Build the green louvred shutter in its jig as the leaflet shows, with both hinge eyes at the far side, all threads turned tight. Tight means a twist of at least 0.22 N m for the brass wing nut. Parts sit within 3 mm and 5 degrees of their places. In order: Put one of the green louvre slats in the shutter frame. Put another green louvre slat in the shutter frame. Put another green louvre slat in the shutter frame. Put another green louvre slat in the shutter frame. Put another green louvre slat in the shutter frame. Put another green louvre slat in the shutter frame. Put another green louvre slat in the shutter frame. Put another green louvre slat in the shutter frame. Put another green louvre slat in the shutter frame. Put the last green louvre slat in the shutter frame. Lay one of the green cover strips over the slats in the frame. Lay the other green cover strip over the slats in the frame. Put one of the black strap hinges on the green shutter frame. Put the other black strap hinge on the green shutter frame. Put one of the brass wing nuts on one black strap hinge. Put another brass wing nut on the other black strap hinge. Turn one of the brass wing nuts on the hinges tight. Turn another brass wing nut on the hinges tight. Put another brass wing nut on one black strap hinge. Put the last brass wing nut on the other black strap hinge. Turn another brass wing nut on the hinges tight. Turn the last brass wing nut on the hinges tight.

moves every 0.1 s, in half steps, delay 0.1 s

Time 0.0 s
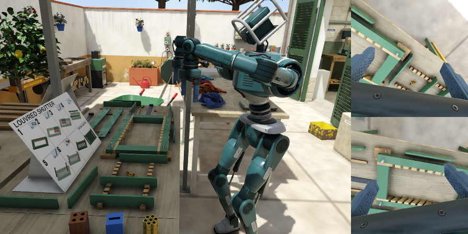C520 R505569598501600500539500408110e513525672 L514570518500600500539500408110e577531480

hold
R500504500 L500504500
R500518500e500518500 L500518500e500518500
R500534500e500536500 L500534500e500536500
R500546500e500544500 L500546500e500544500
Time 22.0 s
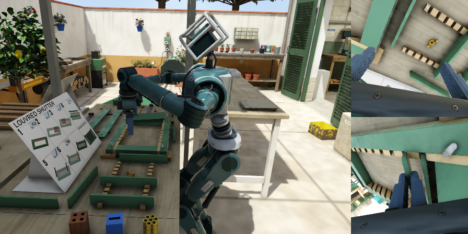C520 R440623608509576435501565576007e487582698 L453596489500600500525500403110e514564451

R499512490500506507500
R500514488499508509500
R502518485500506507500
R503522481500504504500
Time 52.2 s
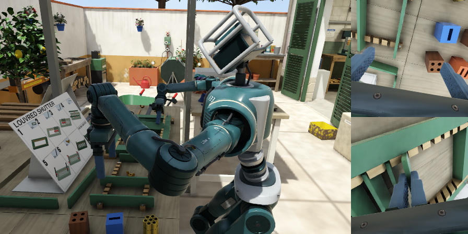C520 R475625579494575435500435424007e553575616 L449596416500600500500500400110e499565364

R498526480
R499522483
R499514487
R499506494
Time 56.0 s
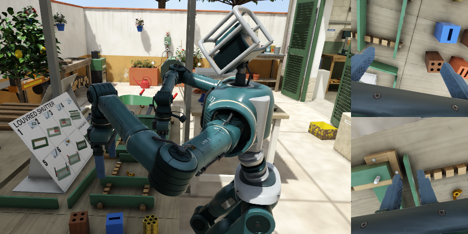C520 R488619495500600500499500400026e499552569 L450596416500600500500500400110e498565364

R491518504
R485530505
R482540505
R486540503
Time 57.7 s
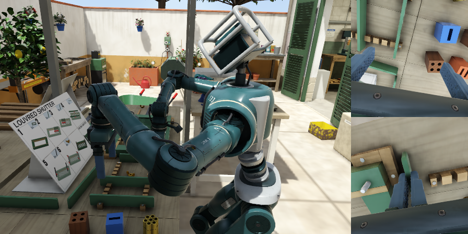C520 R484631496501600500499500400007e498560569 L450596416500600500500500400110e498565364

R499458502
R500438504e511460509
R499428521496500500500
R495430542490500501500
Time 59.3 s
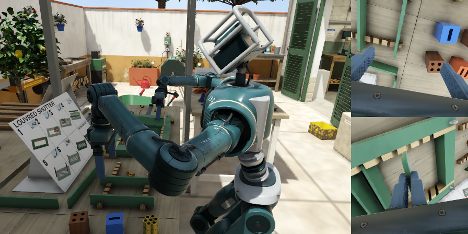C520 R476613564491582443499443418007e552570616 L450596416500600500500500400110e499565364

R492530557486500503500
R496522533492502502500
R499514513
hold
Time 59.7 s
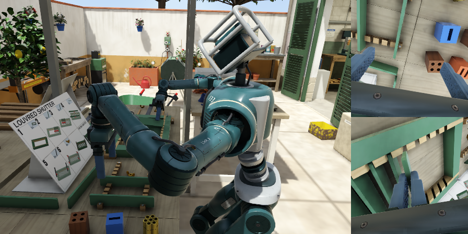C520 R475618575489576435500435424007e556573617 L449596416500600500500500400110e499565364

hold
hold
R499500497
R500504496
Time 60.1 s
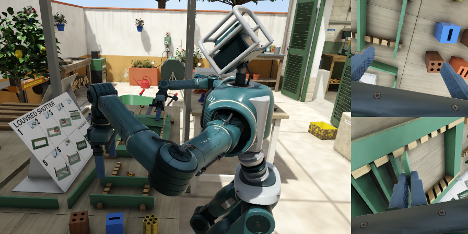C520 R475619575489576435499435424007e556573617 L450596416500600500500500400110e498565364

R502510489
R501516484
R501520484500498500500
R504520483
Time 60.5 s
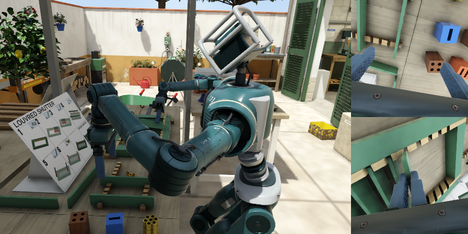C520 R475621573489576436499435424007e556574617 L450596416500600500500500400110e498565364

R504516486499496497500
R502512489500494493500
R500514488501492491500
R500516486501492491500
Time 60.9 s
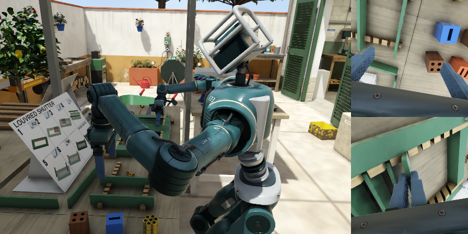C520 R475624570493576435500435424007e553575617 L449596416500600500500500400110e498565364

R499520483500494493500
R498524477
R498522480
R499516487
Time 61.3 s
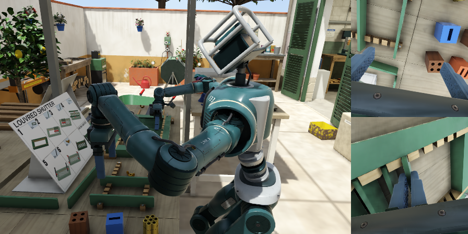C520 R475629566499576435500435424007e549577615 L449596416500600500500500400110e498565364

R500508493
hold
hold
R500500500500498500500
hold
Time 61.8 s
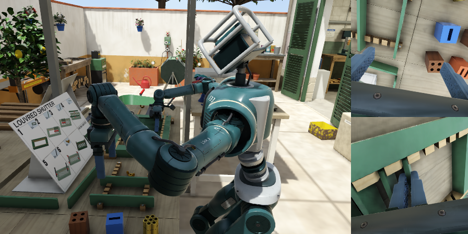C520 R475631564499576435500435424007e548578615 L449596416500600500500500400110e498565364

hold
R500500500500500500510
R500500500500500500509
hold
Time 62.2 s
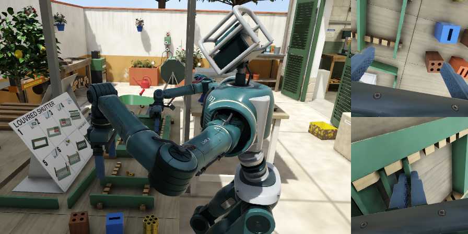C520 R475631564499576435500435424010e548578615 L450596416500600500500500400110e498565364

hold
L497500501500500500460
R499498502 L486500500500500500460
R500496504 L467502503500500500460
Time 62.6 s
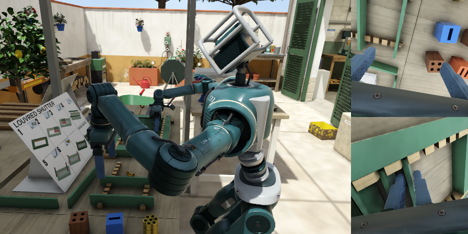C520 R475631564499576435500435424016e548578615 L449596416500600500500500400104e498565364

R500490507 L439506506500500500460
R500484512 L412510508500502500460
R500472519 L394518511500502500460e437490550
R502458527502498501500 L386526511499502502460e434488560
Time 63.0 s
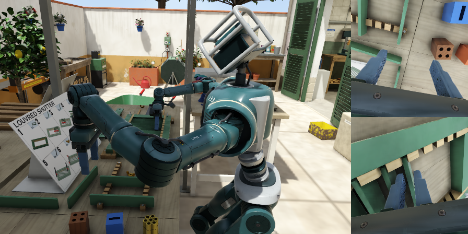C520 R475628566499576435500435424016e548577615 L434597418501600500500500400068e490564370

R507438530505496503500 L386536511499502502463e439496563
R515420533510490506500 L392548510
R527412536520480513500 L410564507
R540414545531472518500 L429572504
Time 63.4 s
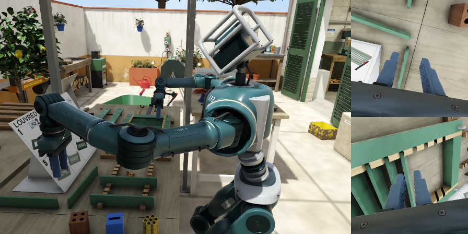C520 R477613574500580440507440420016e551572616 L410607421502600500499500400032e476563384

R553426555539460520500 L453564503
R564442564546452520500 L475550503
R568460569550446518500 L488526500
R566474568550446515500 L496508500
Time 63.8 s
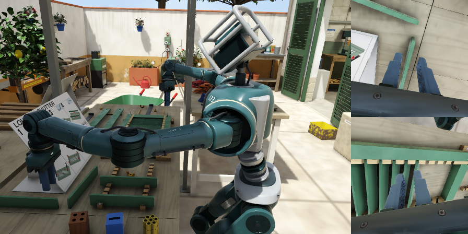C520 R490598586500595469541471413016e560566618 L401619422501600500499500400026e470568393

R555484559542452508500
R542490546534462503500
R525498528520478498500 L500500500
R511500512508490498500
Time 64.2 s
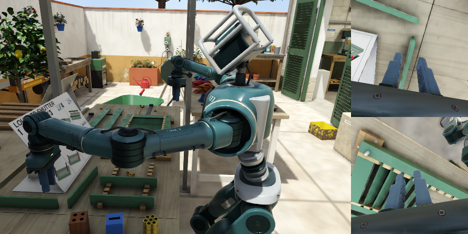C520 R500595597500600496567497425016e569565618 L401620422501600500499500400026e470568393

R503500502503496499500
R500500500
hold
hold
L496508500499500502492
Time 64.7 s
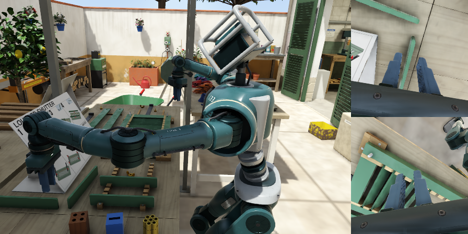C520 R502595599500600500570499429016e570565618 L401620422501600500499500400026e470568393

L492518497
L488532497
L484540495
L488540497
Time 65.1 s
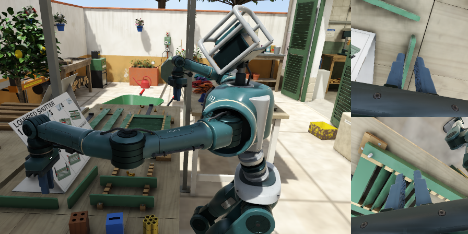C520 R502595599500600500570499428016e570565618 L399623421500600500499500400018e470570394

L494534498
L498524499
L498512499
hold
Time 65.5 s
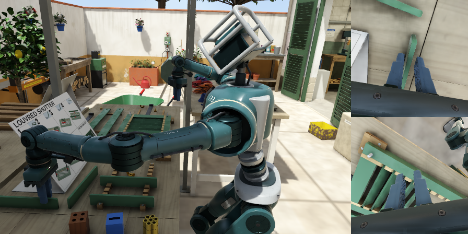C520 R502595599500600500570499428016e570565618 L397631421500600500499500400018e469573396

hold
L500500500500500500482
hold
hold
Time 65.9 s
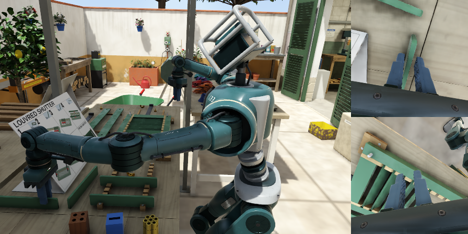C520 R502595599500600500570499428016e570565618 L397632421500600500499500400014e469573396

hold
hold
hold
L501492503
L502480501
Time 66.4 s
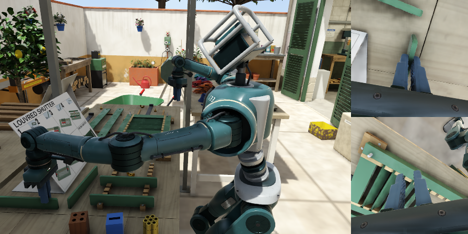C520 R502595599500600500570499428016e570565618 L397631421500600500499500400007e469573396

L501458498
L504440498
L520428494
L542428489496500500500
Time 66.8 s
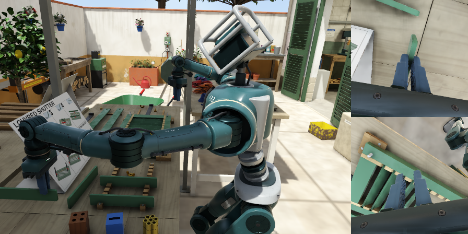C520 R502595599500600500570499428016e570565618 L398621421500600500499500400007e469570396

L570446490490500501500
L594464498485500502500
L607478514482502503500
L613486531480502502500
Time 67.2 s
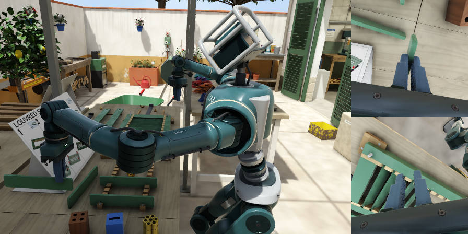C520 R502595599500600499570499428016e570565618 L415610419497600491499490400007e477565383

L611490545478500500500e519486481
Re503496499 L605492550478500500500
L604494557478502500500e490476515
L602498563477502502500e479456534
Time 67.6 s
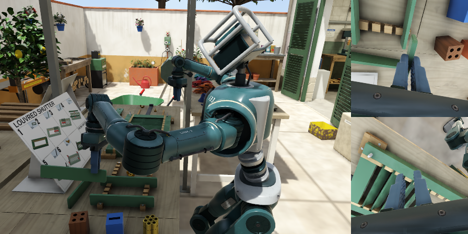C520 R502595599500600500570499428016e570565618 L439607429495597474498474403007e482563378

L600498571476500501500e468434553
L594498572477500502500e464418579
L592500575477500502500e465408603
L590500578478500500500e470408625
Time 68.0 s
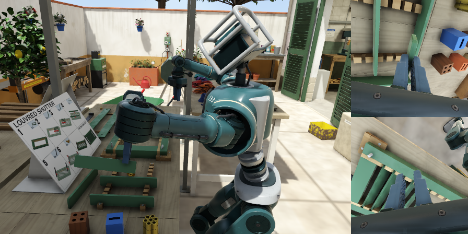C520 R502595599500600500570499428016e570565618 L461607443491590458498457410007e476550389

L584502584477500502500e474426649
L574504589477500502500e477458656
L559510594480500502500e486482657
L541514595485500502500e506484651
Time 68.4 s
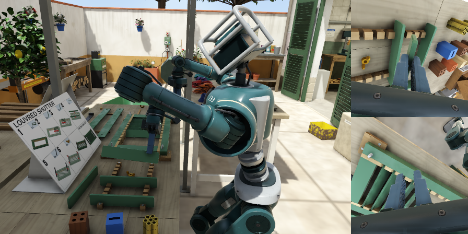C520 R502595599500600500570499428016e570565618 L477607459489582444499444417007e470534420

L523514583490500501500e514492620
L507512564493500500500e510506582
R500500500 L500508533
L500504512
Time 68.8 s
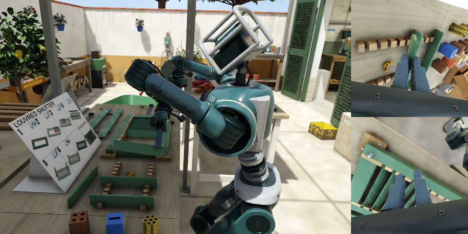C520 R502595599500600500570499428016e570565618 L483610477488576436499435424007e472533446

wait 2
L500500500
B501498500
B502494500
B503491500
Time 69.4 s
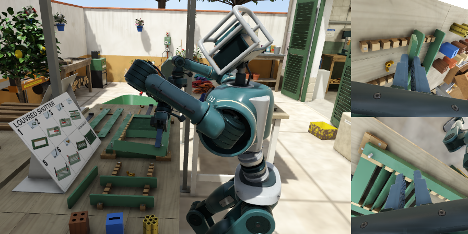C520 R502595599500600500570499428016e570565618 L483610478488576436499436423007e472533448

B505487500
B507483500
B508480500
B508477500
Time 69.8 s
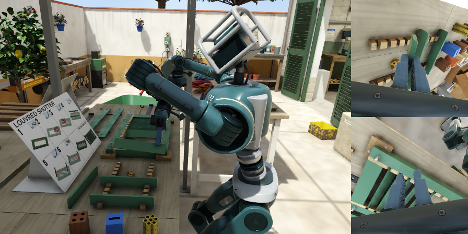C520 R501595605500600500570499428016e569565624 L482610484488576436499436423007e471533454

B509474500
B511472500
B512470500
B512468500
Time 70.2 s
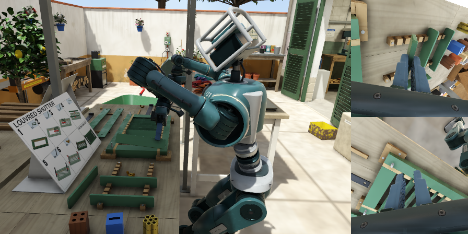C520 R500595617500600500570499428016e569565636 L481610496488576436499436423007e470533466

B513465500
B513464500
B514463500
B514463500
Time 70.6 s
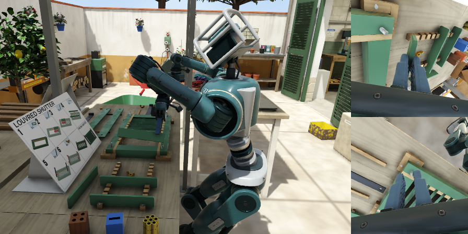C520 R499595633500600500570499428016e567565653 L480610512489576436499436423007e469533482

B514463500
B514462500
B514462500
B514464500
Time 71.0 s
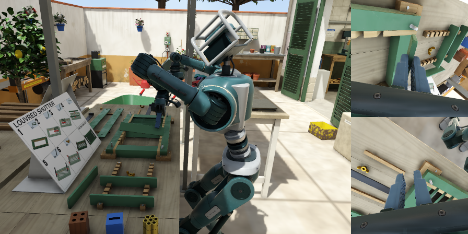C520 R498595651500600500570499428016e566565670 L478610530489576436499436423007e468533500

B513465500
B512467500
B512469499
B511471499
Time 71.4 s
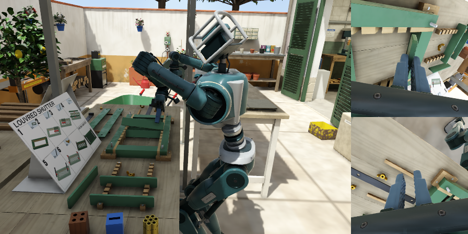C520 R496595668500600499570499428016e564565687 L477610546489576436499436423007e466533517

B510473500
B509476501
B508480500
B507483500
